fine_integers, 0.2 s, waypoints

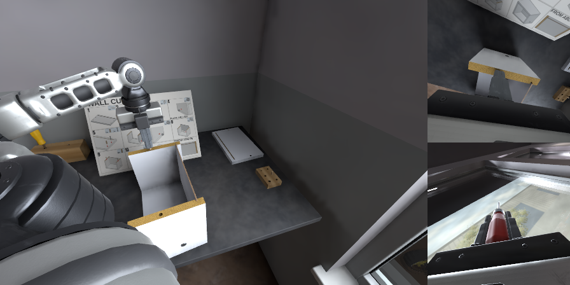R 270 -399 1042, -4 -71 70, -46 -61 -65, 27. L 257 508 1004, 1 1 -100, 94 -34 1, 0. Base. Head 46 35. Camera 100 60 1310, 57 58 -58, 71 -70 0
27019,-39865,104207,2015,-10488,24684,2675,25716,50832,100375,-25671,-18047,-248,0,0,0,0,7948,6158

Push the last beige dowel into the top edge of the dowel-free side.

27149,-39692,104371,2023,-10449,24691,1674,25588,50701,102475,-25699,-18057,-40,25,-6,4,2,7936,6164
